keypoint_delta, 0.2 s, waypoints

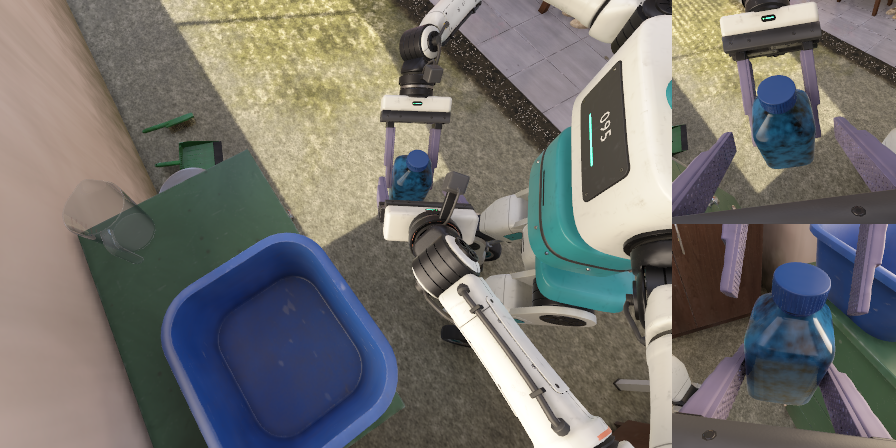R 139 635 341, -5 57 -82, -100 0 6, 70. L 136 575 302, 5 65 76, 100 0 -6, 108. Camera 767, -1 93 37, 100 1 0

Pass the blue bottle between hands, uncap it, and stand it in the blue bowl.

R500499500491501500510500499 L503517520498501501498499501
